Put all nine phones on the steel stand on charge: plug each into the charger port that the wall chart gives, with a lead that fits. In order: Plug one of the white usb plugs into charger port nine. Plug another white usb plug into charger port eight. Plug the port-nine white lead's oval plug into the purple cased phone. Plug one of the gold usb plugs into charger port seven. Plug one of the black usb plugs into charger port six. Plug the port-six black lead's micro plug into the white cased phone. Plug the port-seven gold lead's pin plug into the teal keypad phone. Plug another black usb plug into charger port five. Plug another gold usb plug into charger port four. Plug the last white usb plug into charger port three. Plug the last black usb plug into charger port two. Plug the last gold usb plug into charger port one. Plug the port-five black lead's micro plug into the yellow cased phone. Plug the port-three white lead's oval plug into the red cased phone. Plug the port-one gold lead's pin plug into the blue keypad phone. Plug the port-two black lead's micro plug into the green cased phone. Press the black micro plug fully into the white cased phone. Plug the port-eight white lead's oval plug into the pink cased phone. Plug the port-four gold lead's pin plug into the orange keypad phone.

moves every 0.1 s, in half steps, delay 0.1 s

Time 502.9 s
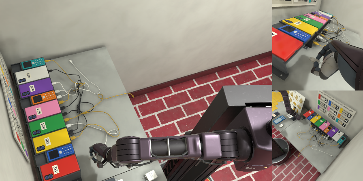C557 R490836365462591481455500589002t515528590i515548592m506538553r491536547l482535543e525733337

hold
R487504494500504500500
R472508490498508499500
R464508486498510499500
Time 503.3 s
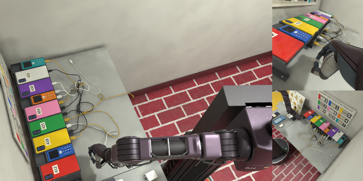C557 R488836364462591482457500590002t515528590i515548592m506538553r491536547l482535543e525734337

R466504487500508500500
R474502489
R484500491500502500500
R493498494
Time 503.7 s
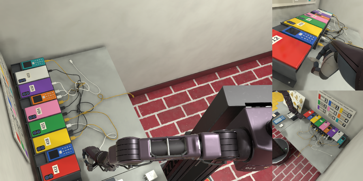C557 R482838362461591483461501592002t515528590i515548592m506538553r491536547l482535543e525735337

R499498498
hold
hold
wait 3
R504498501t502505498
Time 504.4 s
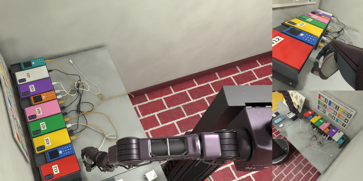C557 R481838362461591483461501592002t515528590i515548592m506538553r491536547l482535543e525736337

hold
hold
hold
R499498498499496498500
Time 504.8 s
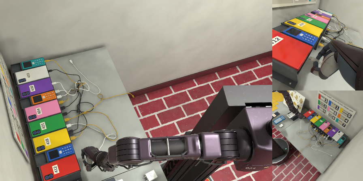C557 R481838362461591483461501592002t516528590i515548591m506538553r491536547l482535543e525735337

R497496495497492495500
R495496495499492496500
R495498495
R495498496
